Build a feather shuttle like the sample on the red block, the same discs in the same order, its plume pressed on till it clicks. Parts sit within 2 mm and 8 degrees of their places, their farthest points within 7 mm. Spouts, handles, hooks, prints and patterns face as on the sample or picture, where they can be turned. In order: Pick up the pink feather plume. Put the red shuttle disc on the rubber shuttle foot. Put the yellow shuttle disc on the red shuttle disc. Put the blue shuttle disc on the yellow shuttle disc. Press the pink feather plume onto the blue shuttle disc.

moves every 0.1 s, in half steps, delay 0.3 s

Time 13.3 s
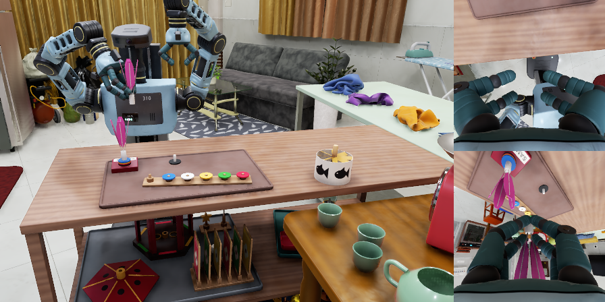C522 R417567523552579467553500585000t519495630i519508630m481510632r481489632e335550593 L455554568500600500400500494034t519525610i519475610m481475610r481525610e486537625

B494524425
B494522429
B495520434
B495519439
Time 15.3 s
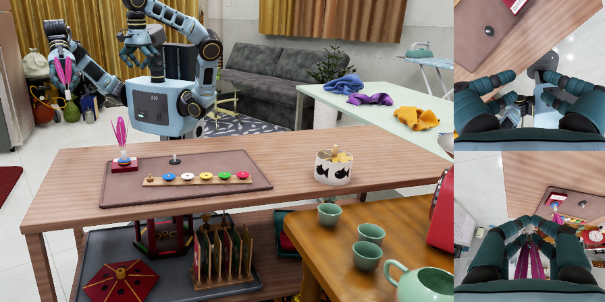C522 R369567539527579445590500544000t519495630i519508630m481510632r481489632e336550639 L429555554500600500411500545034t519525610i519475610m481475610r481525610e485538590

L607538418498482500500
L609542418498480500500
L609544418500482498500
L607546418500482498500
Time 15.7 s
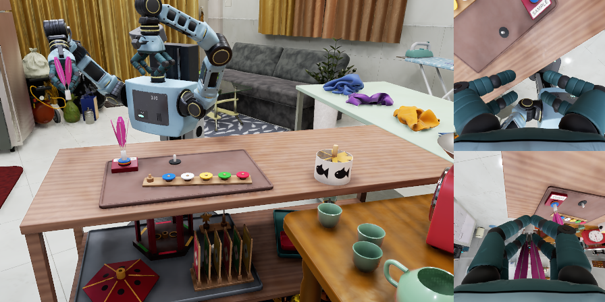C522 R369567539527579445590500544000t519495630i519508630m481510632r481489632e336550639 L444560542499600500407499537035t519525610i519475610m481475610r481525610e494542586

L607548418500482498500
L607550418498482498500
L605554418498482498500e534548466
L605556418498482498500e530552462
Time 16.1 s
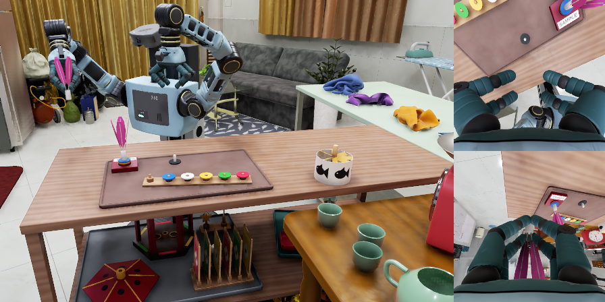C522 R369567539527579445590500544000t519495630i519508630m481510632r481489632e336550639 L461568528499600501404499527035t519525610i519475610m481475610r481525610e503549581

L603560421498480498500e525554459
L603562421498480498500e519556459
L601564423498480498500e513558458
L599568423498482498500e507558457
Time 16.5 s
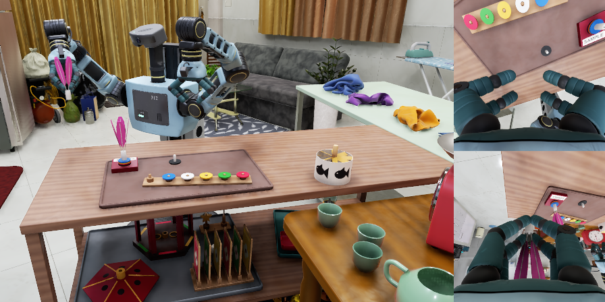C522 R369567539527579445590500544000t519495630i519508630m481510632r481489632e336550639 L478577515499600501401499517035t519525610i519475610m481475610r481525610e508557575

L597572425498482498500e500558456
L594578428498482498500e493552457
L590588432500480498500
L585594437500480498500
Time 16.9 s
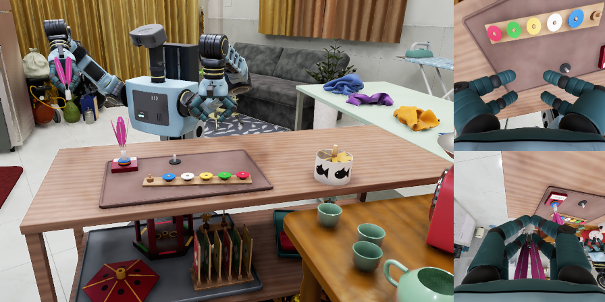C522 R369567539527579445590500544000t519495630i519508630m481510632r481489632e336550639 L494588502499600500400499507035t519525610i519475610m481475610r481525610e510567569

L570598447498484496500
L553594459498488496500
L535578473
L519558488
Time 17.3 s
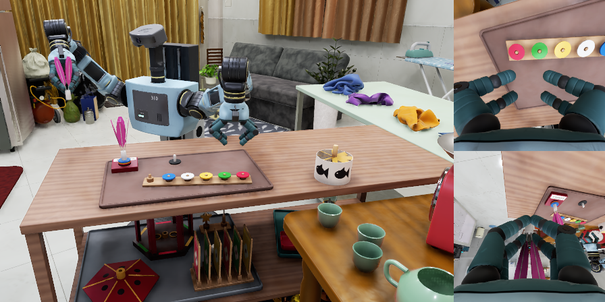C522 R369567539527579445590500544000t519495630i519508630m481510632r481489632e336550639 L508603491499600501400499496035t519525610i519475610m481475610r481525610e508574563

L508538497
L500526502
L498514502
hold
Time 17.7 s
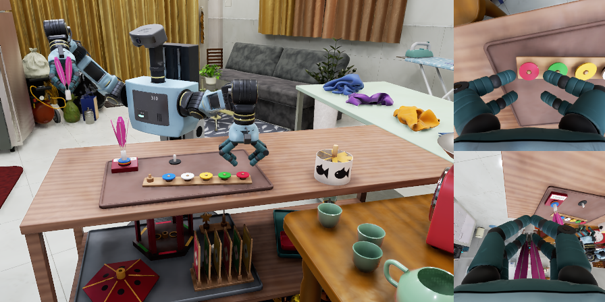C522 R369567539527579445590500544000t519495630i519508630m481510632r481489632e336550639 L512614488500600501400500493035t519525610i519475610m481475610r481525610e509578562

hold
hold
hold
hold
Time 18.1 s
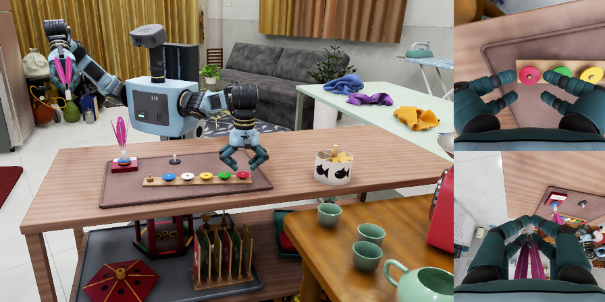C522 R369567539527579445590500544000t519495630i519508630m481510632r481489632e336550639 L512616487500600500400500493035t519525610i519475610m481475610r481525610e510579562

hold
L497498504
L497496504
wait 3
L499506504
L499514504
L499526504
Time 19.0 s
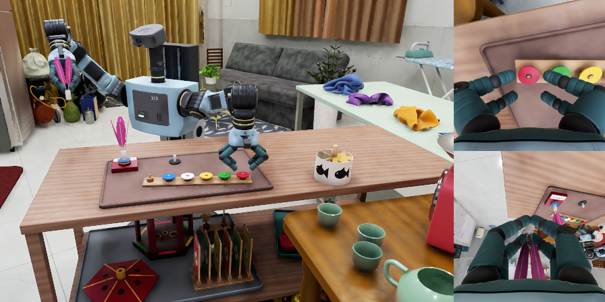C522 R369567539527579445590500544000t519495630i519508630m481510632r481489632e336550639 L512616488500600500400500493035t519525610i519475610m481475610r481525610e510579562

L500532504
L500532504
L500526504
hold
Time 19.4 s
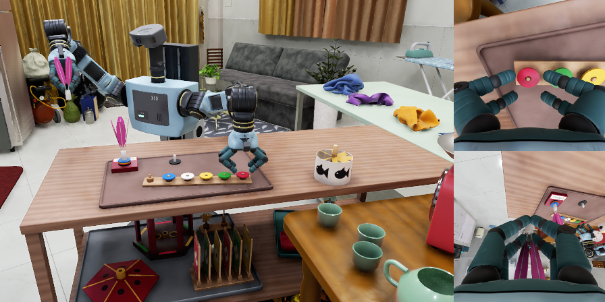C522 R369567539527579445590500544000t519495630i519508630m481510632r481489632e336550639 L512619488500600500400500493035t519525610i519475610m481475610r481525610e512581563

hold
hold
hold
L498498502t500496499i500504499m500504499r500496499
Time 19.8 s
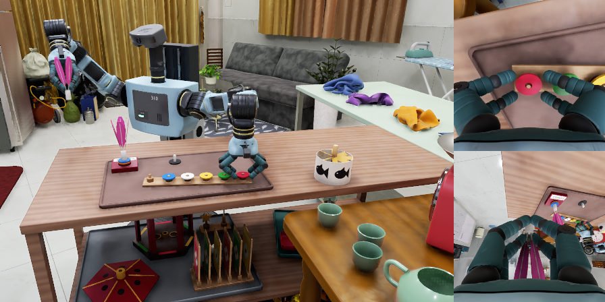C522 R369567539527579445590500544000t519495630i519508630m481510632r481489632e336550639 L512623488500600500400500493035t519525610i519475610m481475610r481525610e513582563

hold
Lt500495499i500504499m500504499r500496499
Lt500495500i500505500m500505500r500495500
Lt500495500i500505500m500505500r500495500
Lt500495500i500505500m500505500r500495500
Ri500496499 Lt500495500i500505500m500505500r500495500
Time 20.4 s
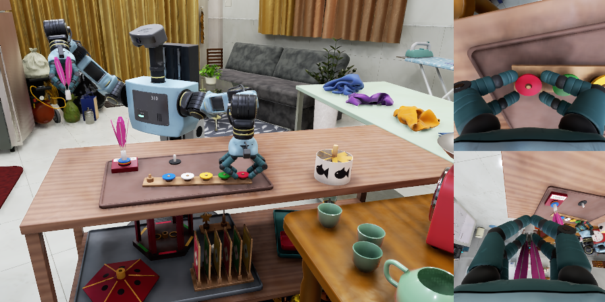C522 R369567539527579445590500544000t519495630i519508630m481510632r481489632e336550639 L512623488500600500400500493026t519521609i519478609m481478609r481522609e513582563

Lt500499500i500501500m500501500r500499500
Lt500499499i500502498m500502498r500498498
Lt500499498i500504497m500504497r500497497
hold
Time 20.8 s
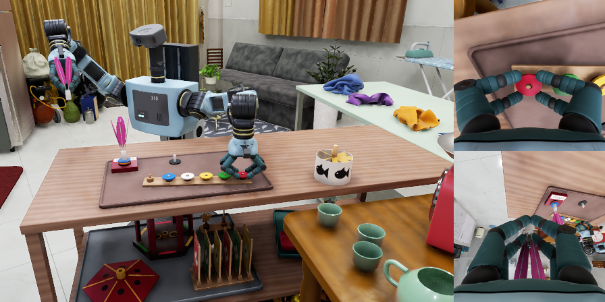C522 R369567539527579445590500544000t519495630i519508631m481510632r481489632e336550639 L512623488500600500400500493017t519516609i519483610m481483610r481517609e513582563

L499488504t500497499i500504498m500504498r500496498
L499478504
L499468504
L499464504m500504499
L493464507i500503499m500503499r500497499
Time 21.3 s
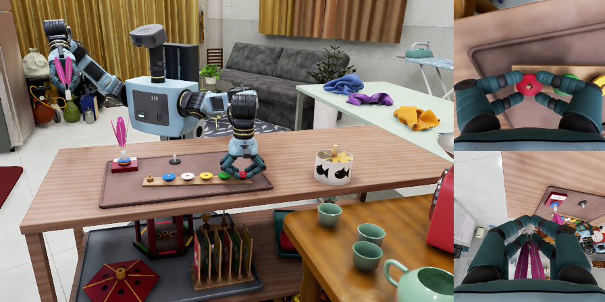C522 R369567539527579445590500544000t519495630i519508631m481510632r481489632e336550639 L512622488500600500400500493015t519515608i519484608m481484608r481516608e513582563

L482466514
L458468532
L434468549
L409470566t500498499m500503499
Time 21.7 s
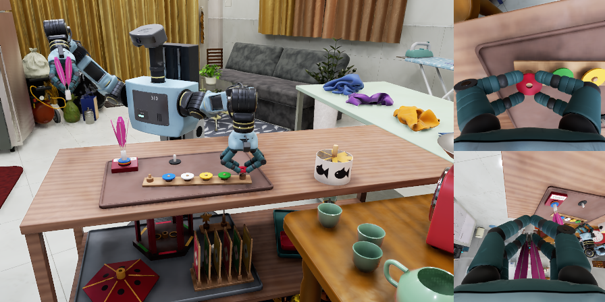C522 R369567539527579445590500544000t519495630i519508631m481510632r481489632e336550639 L511617488500600500400500493014t519514608i519485608m481485608r481515608e512580563

L395474576i500504498r500496498
Ri500497498 L387480583
L384484585
L384488585
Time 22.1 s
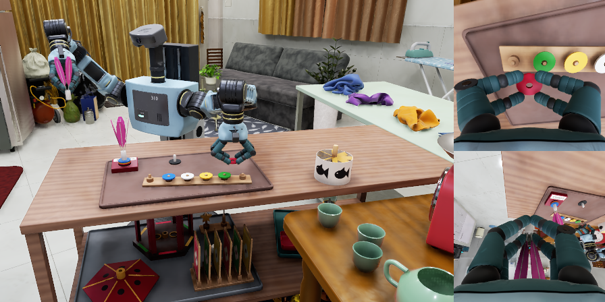C522 R369567539527579445590500544000t519495630i519508631m481510632r481489632e336550639 L501612495501600500400501493014t519514608i519485608m481485608r481515608e517581567

Ri500497499 L382492585
L382496587
L384500585e489484495
L391506580e485480494
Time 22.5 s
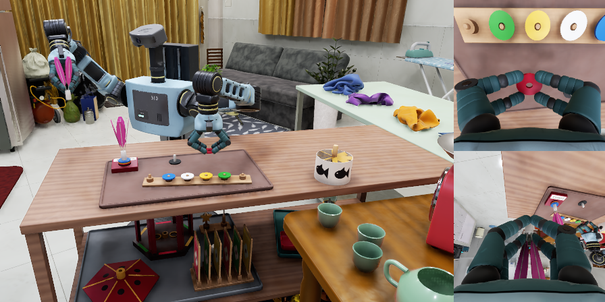C522 R369567539527579445590500544000t519495630i519508630m481510632r481489632e336550639 L482610508501600499400501493013t519514608i519485608m481485608r481515608e520582569

L404510570e483478494
L430516553
L454520534
L476522519
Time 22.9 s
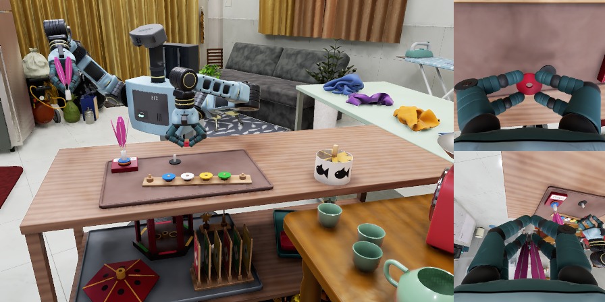C522 R369567539527579445590500544000t519495630i519508630m481510632r481489632e336550639 L464610520501600499400501493013t519514608i519485608m481485608r481515608e518579568

L489520509
hold
L498506502
hold
